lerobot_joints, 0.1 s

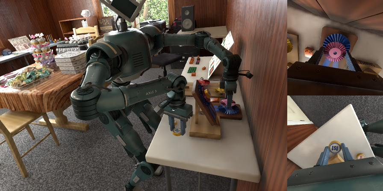R joints 81 60 -88 118 83 -87 -21, 396 -248 92, 0 0 -100, -98 19 0, 38. L joints 86 20 -98 73 88 -80 68, 538 87 64, 0 0 -100, 23 -97 0, 69. Torso joints 333. Base. Camera 623 -790 560, -50 74 -45, 86 50 -13
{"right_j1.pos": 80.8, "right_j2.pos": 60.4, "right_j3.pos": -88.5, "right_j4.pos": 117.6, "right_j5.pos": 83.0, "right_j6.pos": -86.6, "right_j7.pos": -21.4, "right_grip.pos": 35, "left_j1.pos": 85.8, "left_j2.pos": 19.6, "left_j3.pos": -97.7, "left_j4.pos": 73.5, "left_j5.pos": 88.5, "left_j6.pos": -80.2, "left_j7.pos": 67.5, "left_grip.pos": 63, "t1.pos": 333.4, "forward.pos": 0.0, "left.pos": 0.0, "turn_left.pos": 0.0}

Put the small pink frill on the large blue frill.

{"right_j1.pos": 80.5, "right_j2.pos": 60.4, "right_j3.pos": -88.6, "right_j4.pos": 117.5, "right_j5.pos": 82.7, "right_j6.pos": -86.3, "right_j7.pos": -21.4, "right_grip.pos": 0, "left_j1.pos": 84.9, "left_j2.pos": 18.5, "left_j3.pos": -97.6, "left_j4.pos": 71.3, "left_j5.pos": 88.0, "left_j6.pos": -79.4, "left_j7.pos": 66.0, "left_grip.pos": 60, "t1.pos": 336.2, "forward.pos": -0.1, "left.pos": 0.0, "turn_left.pos": 0.0}
